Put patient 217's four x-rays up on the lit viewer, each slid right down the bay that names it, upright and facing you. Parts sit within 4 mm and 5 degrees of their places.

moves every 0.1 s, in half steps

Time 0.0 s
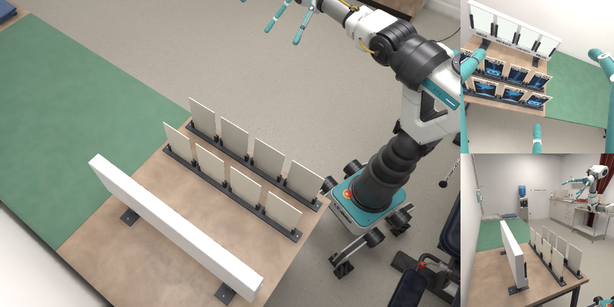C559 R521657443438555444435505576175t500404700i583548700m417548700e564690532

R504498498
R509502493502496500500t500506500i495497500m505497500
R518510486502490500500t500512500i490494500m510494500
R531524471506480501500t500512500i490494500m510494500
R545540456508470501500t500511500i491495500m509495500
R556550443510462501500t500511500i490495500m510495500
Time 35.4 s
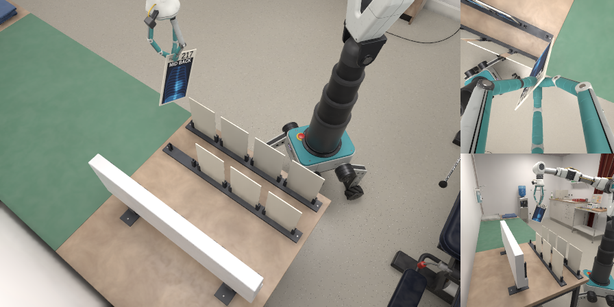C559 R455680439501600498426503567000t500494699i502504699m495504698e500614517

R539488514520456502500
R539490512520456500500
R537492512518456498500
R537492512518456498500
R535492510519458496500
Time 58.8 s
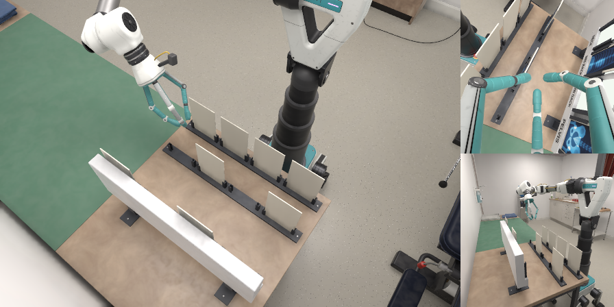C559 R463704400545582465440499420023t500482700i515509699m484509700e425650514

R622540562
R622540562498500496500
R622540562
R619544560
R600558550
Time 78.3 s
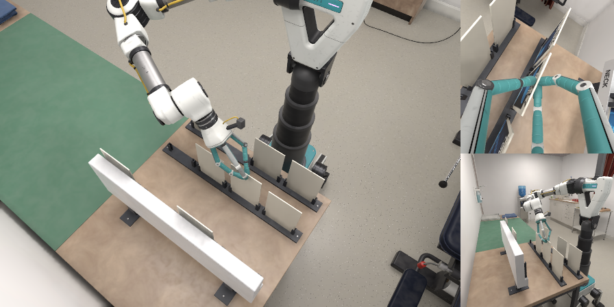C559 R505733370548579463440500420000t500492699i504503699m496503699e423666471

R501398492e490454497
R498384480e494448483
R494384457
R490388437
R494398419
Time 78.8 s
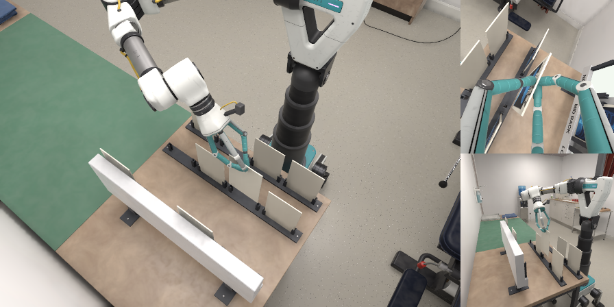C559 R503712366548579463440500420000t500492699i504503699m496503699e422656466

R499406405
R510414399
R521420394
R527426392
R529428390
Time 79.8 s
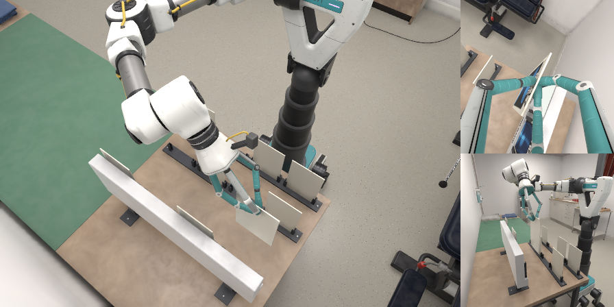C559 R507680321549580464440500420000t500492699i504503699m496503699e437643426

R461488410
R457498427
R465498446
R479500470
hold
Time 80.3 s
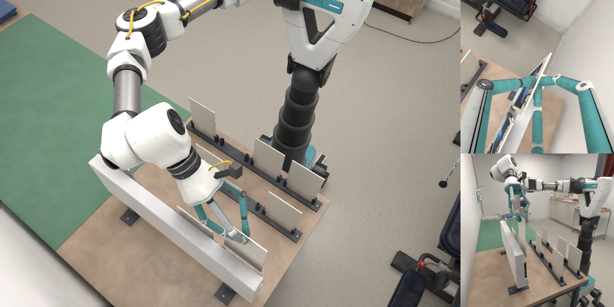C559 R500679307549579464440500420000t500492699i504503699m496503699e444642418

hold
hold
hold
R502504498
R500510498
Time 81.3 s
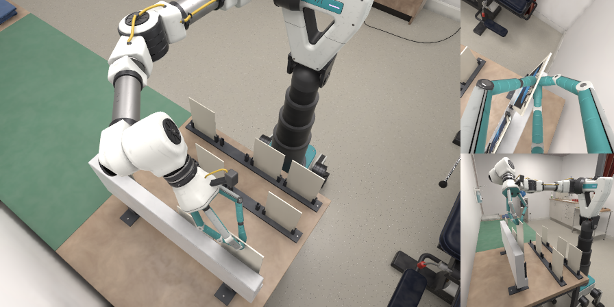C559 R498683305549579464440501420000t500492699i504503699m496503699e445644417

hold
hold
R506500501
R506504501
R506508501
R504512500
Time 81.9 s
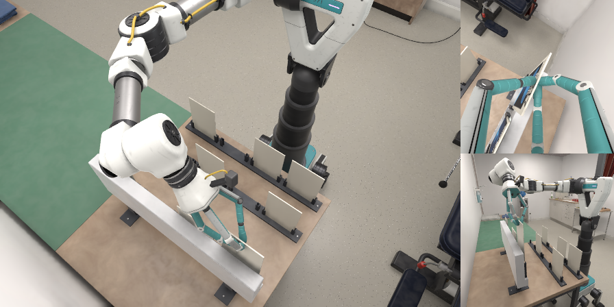C559 R499684305549579465440501420000t500492699i504503699m496503699e445644417

R504516500
R502520500
R502532500
R502546502
R504560502
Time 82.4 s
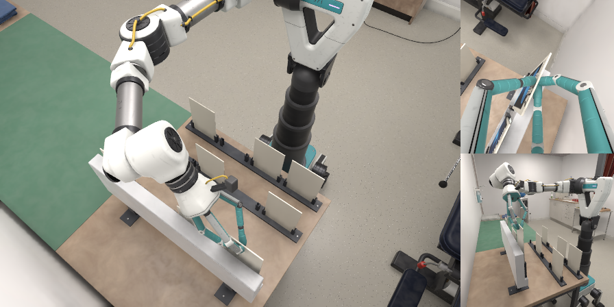C559 R498689305549579465440501420000t500492699i504503699m496503699e445647417

R504566500
R504570500
R504566500
R504554502
R504538502
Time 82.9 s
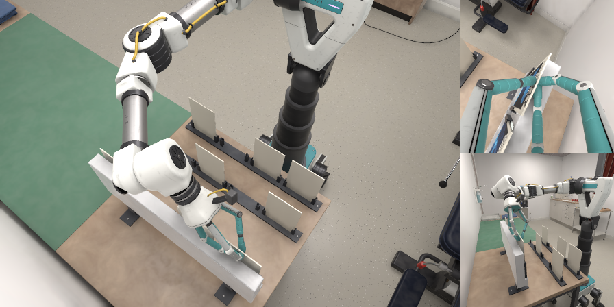C559 R499702305550579465440502420000t500492699i504503699m496503699e445655418

R504522502
hold
hold
hold
R502496500t500508497i491494496m509494496
Rt500503499i497498499m503498499
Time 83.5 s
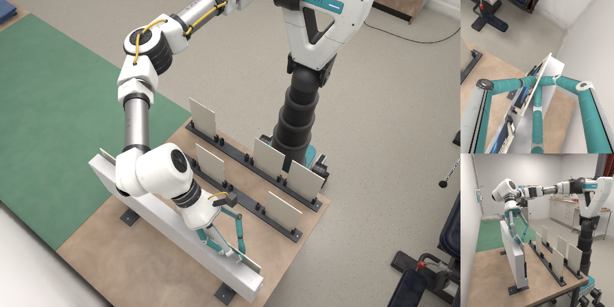C559 R498706305549579464440501420000t500492699i505504699m495504699e445656418

R504494500t500499500i501500500m499500500
R504490500t500499500i501501500m499501500
R504474500t500498500i502501500m499501500
R504454502t500498500i502501500m498501500
R511430513t500495500i506503500m494503500
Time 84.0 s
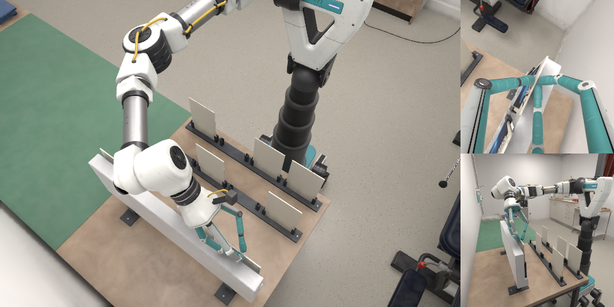C559 R499701305549579464440501420007t500488699i507505699m493505700e445655418

R523418528t500493500i508504500m491504500
R545434557i507503500e471464529
R566464585
R580498604502500502500
R587518613
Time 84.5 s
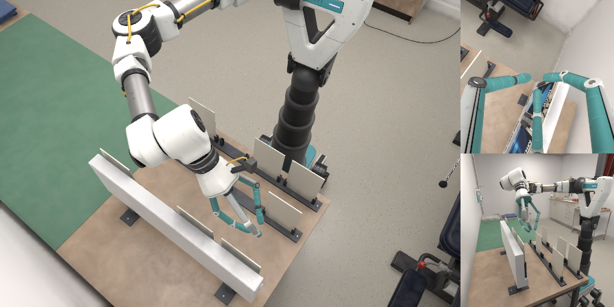C559 R509693319548580464440501420023t500482699i515509699m485509700e439649424

R587532615502500502500
R587540613502500502500
R587544613
R587546611502498502500e483504526
R585546611
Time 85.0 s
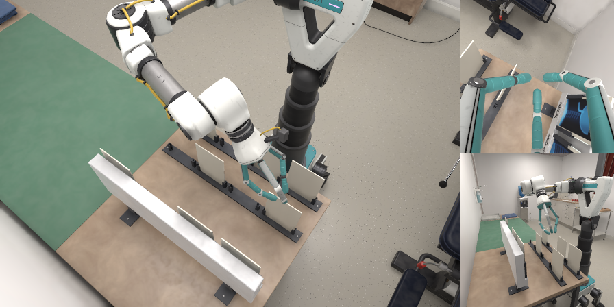C559 R526702341547581464440500420023t500482699i515509699m485509700e434650432

R585544611502498502500
R585546611504500502500
R585546611504500504500
R585546611
R584550607
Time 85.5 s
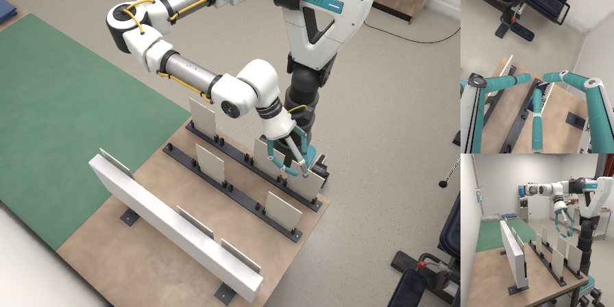C559 R543711364545582465440499420023t500482699i515509699m485509700e433650433

R571564592502500502500e514522481
R554576568
R532576541
R518564522
R507540509
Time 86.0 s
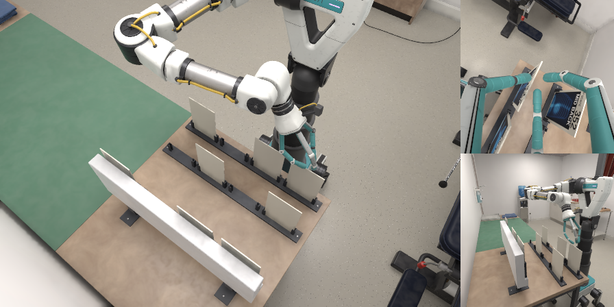C559 R552725375545583466440500420023t500482699i515509699m485509700e436657429

hold
hold
hold
hold
R502512500
R502522500
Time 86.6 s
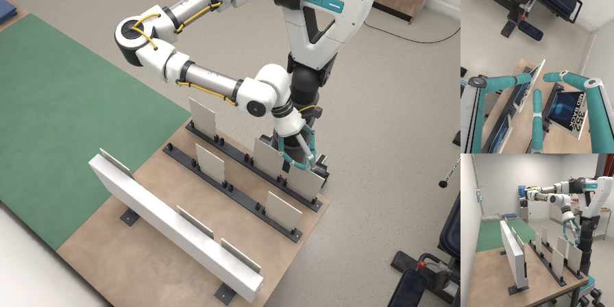C559 R552727375545583466440500420023t500482699i515509699m485509700e437659430

R502534500
R502536500t500503500i498499500m503498500
R502536500t500505500i496498500m504497500
R504532500i496498500m504497500
R504522500t500505500i496498500m505497500
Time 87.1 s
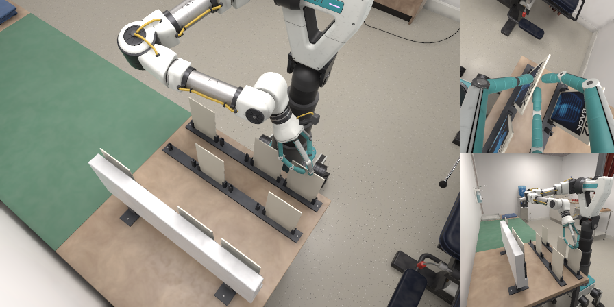C559 R552734375545583466440500420016t500486699i513508699m488507700e437663430

Rt500505500i496498500m505498500
Rt500505500i496498500m505498500
Rt500505500i496497500m505497500
Rt500500499i496497500m500499500
Rt500499500i496497500
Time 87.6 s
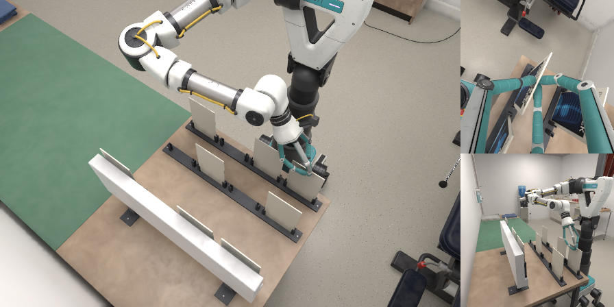C559 R552736375545583466440500420004t500491700i507505700m494505700e437664430

Ri495497500
Rt500505499i497497498m506496498
Rt500509497i492495496m511493496
Rt500513495i488492493m516491493
Rm514492494
Rm514491494
Ri488492494
hold
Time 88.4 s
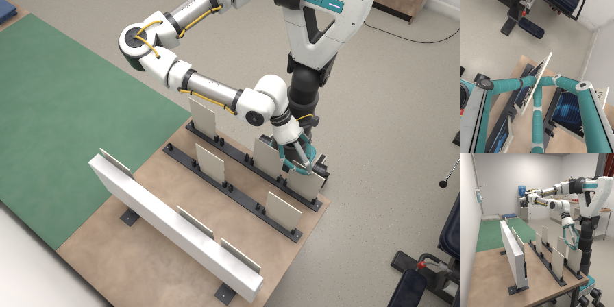C559 R552736375545583466440500420000t500492699i504503699m495503699e437664430

R502488500
R502470500
R502444500
R502420500e494448495
R500396496e492432495
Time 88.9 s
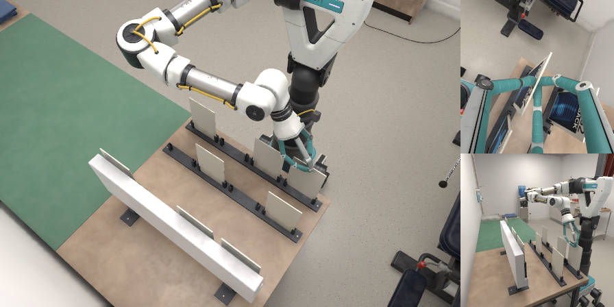C559 R552729375545583466439500420000t500492699i504503699m495503699e437660430

R495376491
R490364483
R482360474
R477360468
R469362465
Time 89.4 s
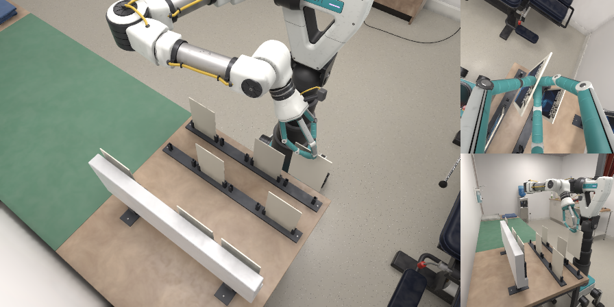C559 R548703371544583466439500420000t500492699i504503699m495503699e435644430

R453372465
R429386469
R404414474
R381442482e453498588
R366468489e452514600
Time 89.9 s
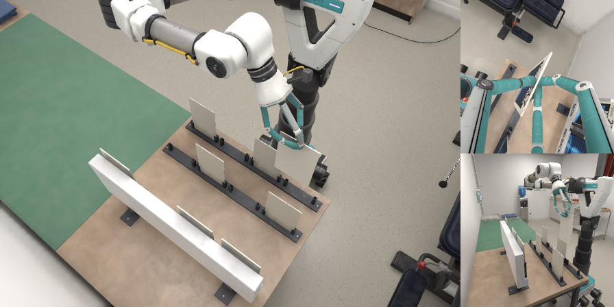C559 R533682365544583466440500420000t500492699i504503699m495503699e430637440

R360484492e456522602
R358492494e462524599
R358494494e469522593
R358494494e476516584
R358494494
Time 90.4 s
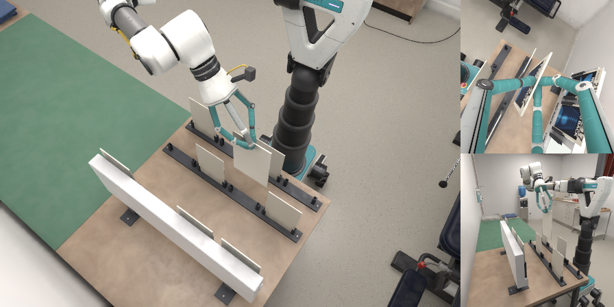C559 R503680363545583466440500420000t500492699i504503699m495503699e422641459

R358494494
R358494494
R358494494
R358494494
R360494488
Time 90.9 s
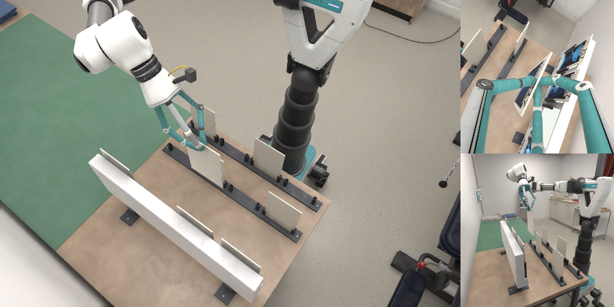C559 R473679362545582466440500420000t500492699i504503699m495503699e420644469

R368496477
R382498458e504498476
R402500438e509494449
R425502430e512492437
R446504436
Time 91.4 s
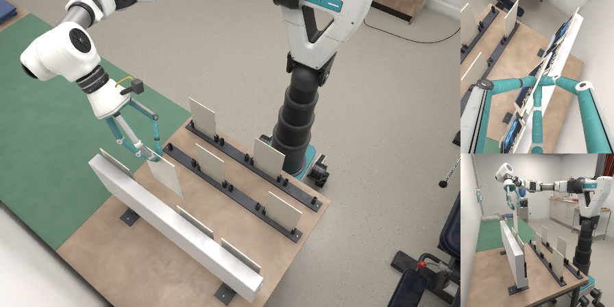C559 R449679354545582466440500420000t500492699i504503699m495503699e421644463

R466502454
R484498476
hold
hold
hold
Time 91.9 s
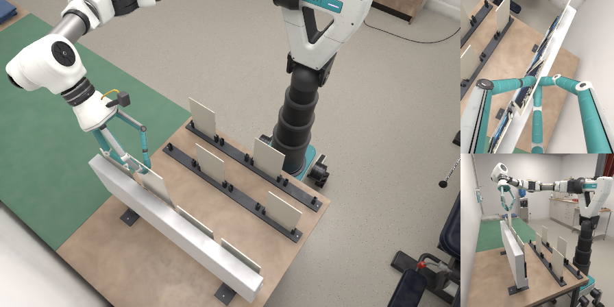C559 R444680348545583466440500420000t500492699i504503699m495503699e422643458

hold
R502504498500500502500
R500510498500500504500
R500516496
R500516496502500504500
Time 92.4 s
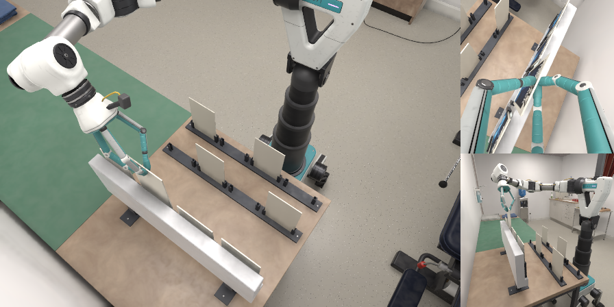C559 R444681347544583466440499420000t500492699i504503699m495503699e422643458

hold
hold
R504500500
hold
hold
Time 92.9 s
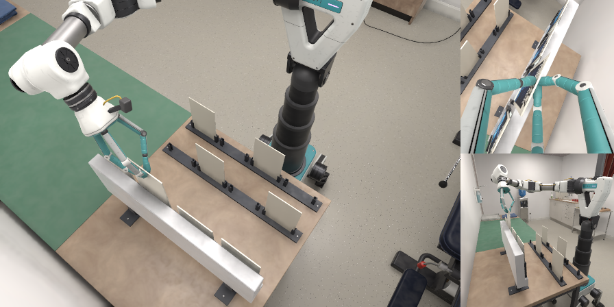C559 R443683347543584467440499420000t500492699i504503699m495503699e423644457

R506500503
R508504503
hold
hold
R504498502
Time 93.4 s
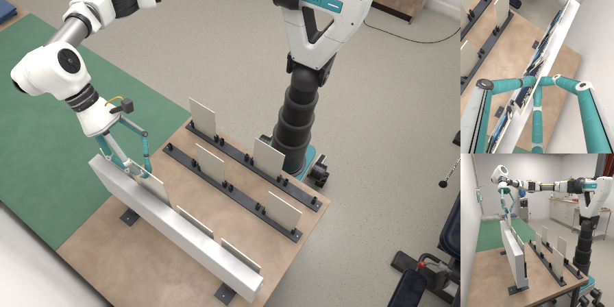C559 R444684347543584467440499420000t500492699i504503699m495503699e423644458

hold
hold
hold
R504504500
R504510500
R504516500
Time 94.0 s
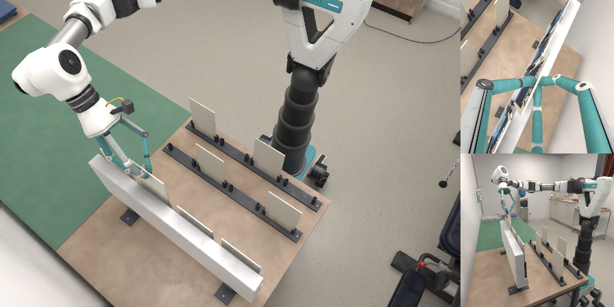C559 R444685347543584466440499420000t500492699i504503699m495503699e423645458

R504520500
R504532500
R504546502
R504558502
R504566502
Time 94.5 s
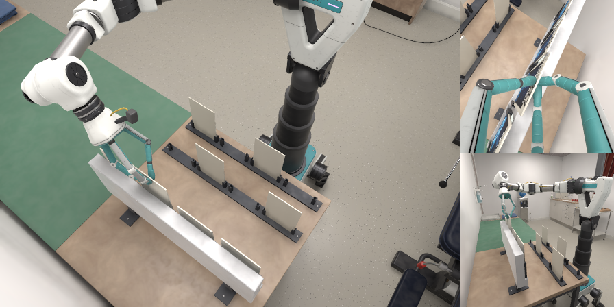C559 R444694347543584467440499420000t500492699i504503699m495503699e422648459

R504568500
R504564500
R504552500
R502536500
R502518502
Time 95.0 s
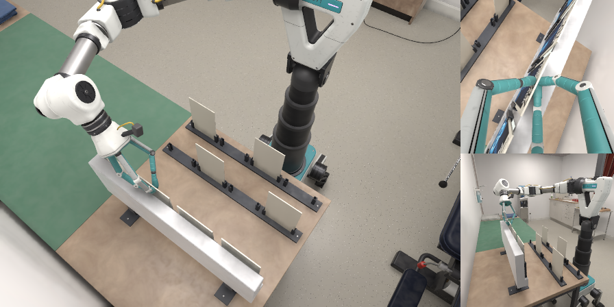C559 R444705347543584467440499420000t500492699i504503699m495503699e423654460

R504508502
hold
R504498500
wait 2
Rt500506498i494496497m507496497
R504496500t500501500i500500501m500500501
R504494500t500499500i501500500m499500500
R504490500t500498500i501500500m499500500
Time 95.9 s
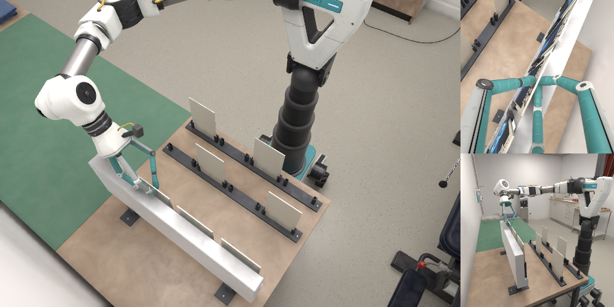C559 R444706347543584467440499420003t500491699i505504700m494504700e423654460

R504476500t500498499i502500499m498500499
R504456502t500498499i502501499m498501499
R509432509t500492500i509505500m491505500e496468504
R520418522
R541430550t500496501
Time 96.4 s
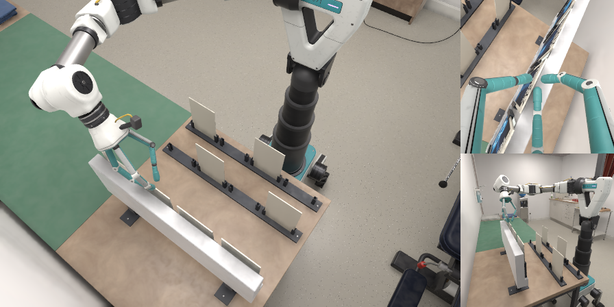C559 R445699348543584466440499420016t500484699i511507699m488507699e422650461

R564452579t500499500i503501500m497501500
R585474597t500494500i507503500m494503500
R597482600t500488500i511506500m489506500
R605484595t500484500i514508500m486508500
R610484589t500483500i515509500m485509500e495492570
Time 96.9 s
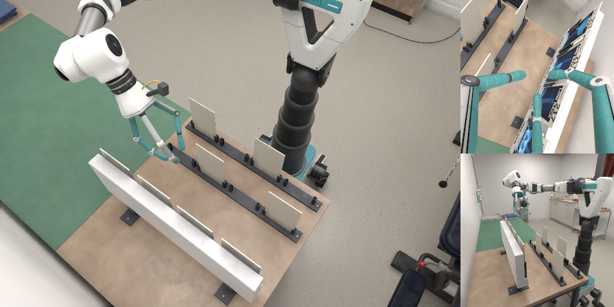C559 R459691363542584466439498421042t500472699i523513699m477513700e419648476

R608482583t500484500i515509500m485509500
R603482579i510506500
R584486565t500495500
R562490548
R537494528
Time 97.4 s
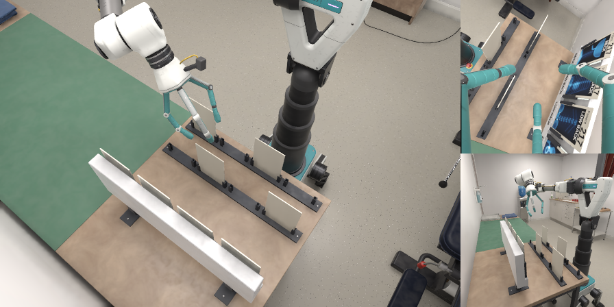C559 R478688379542584466439498421080t500454699i540523699m460524700e419646485

hold
hold
hold
hold
R504496500
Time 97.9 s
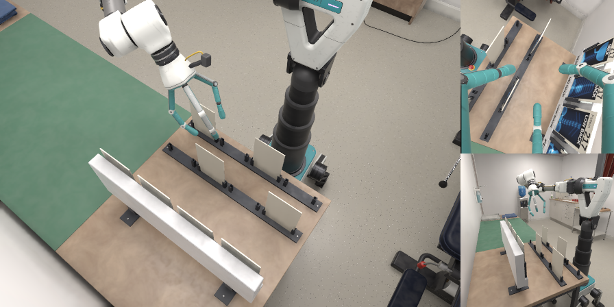C559 R481687382543584466440499420081t500453699i540523699m460524700e419646486

hold
hold
R504498500
hold
hold
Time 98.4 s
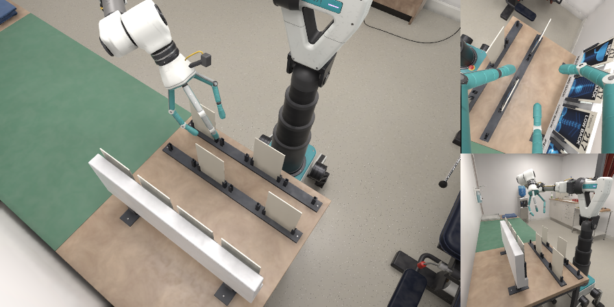C559 R481687381543584466440499420081t500453699i540523699m460524700e419646486

done
